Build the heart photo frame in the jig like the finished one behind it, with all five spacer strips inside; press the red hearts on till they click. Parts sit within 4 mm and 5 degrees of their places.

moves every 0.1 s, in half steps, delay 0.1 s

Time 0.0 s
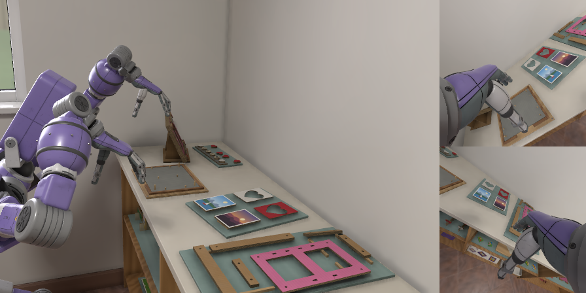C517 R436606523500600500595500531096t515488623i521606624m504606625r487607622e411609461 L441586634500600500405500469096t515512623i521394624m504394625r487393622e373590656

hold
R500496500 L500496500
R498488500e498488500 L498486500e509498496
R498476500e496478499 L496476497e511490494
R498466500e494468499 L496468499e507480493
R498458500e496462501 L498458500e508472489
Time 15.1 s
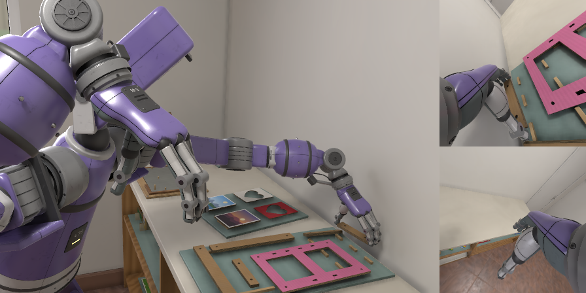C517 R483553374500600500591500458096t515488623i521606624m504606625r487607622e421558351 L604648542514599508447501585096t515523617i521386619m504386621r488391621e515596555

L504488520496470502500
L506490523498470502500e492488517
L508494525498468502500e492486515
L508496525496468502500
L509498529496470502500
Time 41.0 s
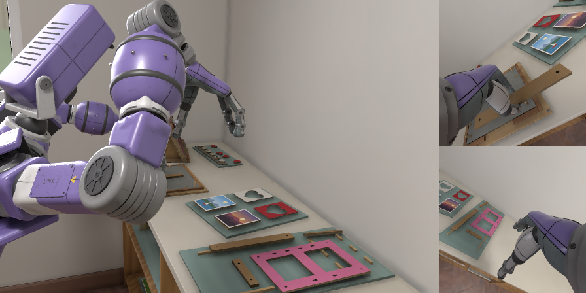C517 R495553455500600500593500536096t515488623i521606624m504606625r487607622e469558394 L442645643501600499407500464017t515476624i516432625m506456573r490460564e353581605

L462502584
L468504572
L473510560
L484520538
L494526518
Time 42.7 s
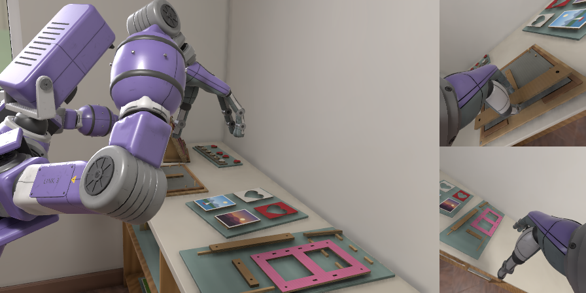C517 R496553455500600500593500536096t515488623i521606624m504606625r487607622e469558394 L434651664498600500407498464017t515476624i516432625m506456573r490460564e360587606

L500516500
L502520499
L500518500
L500516500
L500514500
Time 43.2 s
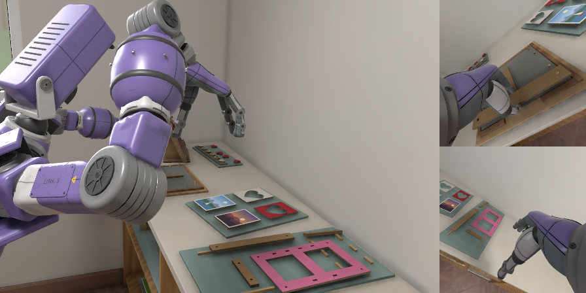C517 R496553455500600500593500536096t515488623i521606624m504606625r487607622e469558394 L434654664498600500407498464017t515476624i516432625m506456573r490460564e361588606

L499514498
hold
hold
L499514498
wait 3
L498514497498498504500
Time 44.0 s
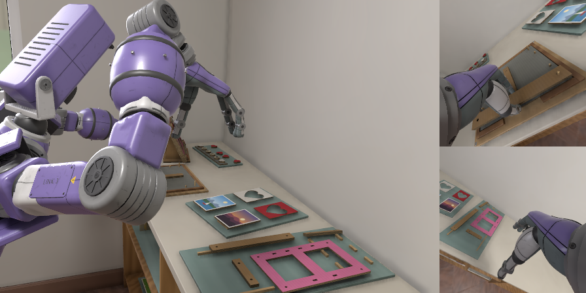C517 R495553455500600500593500536096t515488623i521606624m504606625r487607622e469558394 L434655664499600501407500464018t515477624i516433625m506456573r490460564e361588606

L495514497
L495514497498498504500
hold
hold
L500514500498504504500m500500499
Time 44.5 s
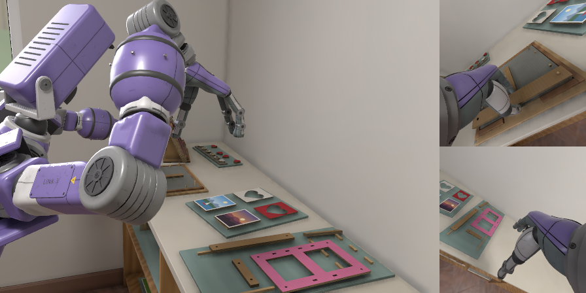C517 R495553455500600500593500536096t515488623i521606624m504606625r487607622e469558394 L434655664499600501408500462018t515477624i515432625m506456573r490460564e361588606

L501514502498506504500
L503514500500506503500
hold
L502514499t500497500
L499514498
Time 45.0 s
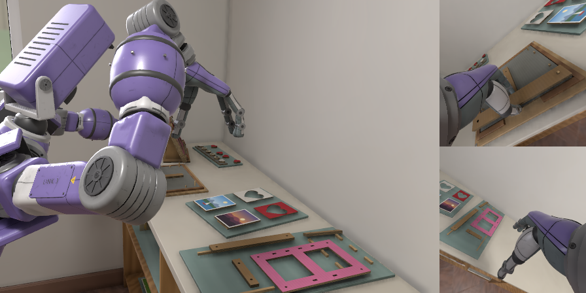C517 R495553455500600500593499536096t515488623i521606624m504606625r487607622e469558394 L434655664499600501406500465018t516478624i516434625m506457572r490460564e362589606

L498514497497500502500
L498514497497498502500
L498514497
hold
hold
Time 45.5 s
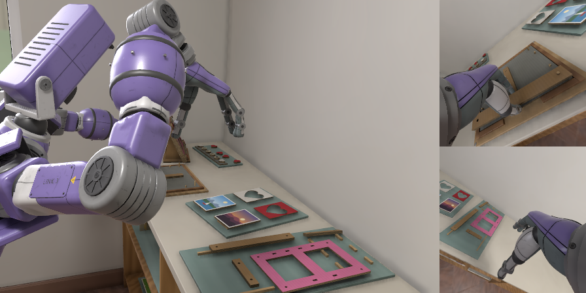C517 R495553455500600500593500536096t515488623i521606624m504606625r487607622e469558394 L434655664500600500407500464018t515478625i516433625m506457572r490460564e361589606

Lt500498500
Lt500499500
Lt500501500
Lt500501500i500498500
Lt500502500i500497500
Lt500502500
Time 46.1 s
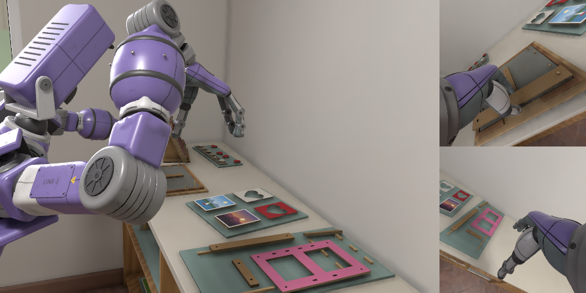C517 R495553455500600500593500536096t515488623i521606624m504606625r487607622e469558394 L434655664500600500407500464020t515479625i516433624m506457572r490460564e361589606

L497512497i500497501
Li500496501
hold
Li500496501
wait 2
L500492497t500497499i499497501m500500502r500500501
L502470493m500500501
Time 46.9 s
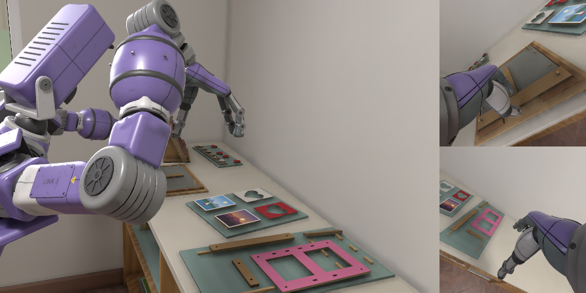C517 R495553455500600500593500536096t515488623i521606624m504606625r487607622e469558394 L434655664499600500407499464022t515481625i516431624m506457572r490460564e361589606

L514452476t500497500
L527452450m500500499r500499499
L541468429i500501500m500500501r500500501
L548486416i500500501
L551496408i500500501
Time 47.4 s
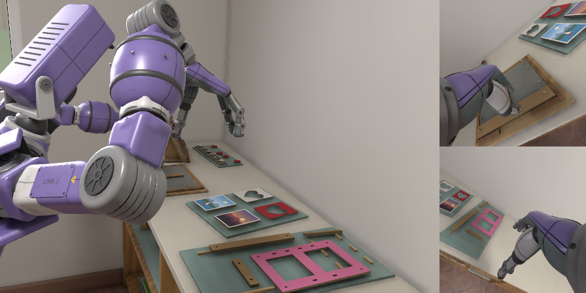C517 R495553455500600500593500535096t515488623i521606624m504606625r487607622e469558394 L440645651498600500407498464020t515477624i515429625m506457573r490460565e357584606

L553500406i500500499
L553502406i500500499
L553502406
L553500406
L555500405
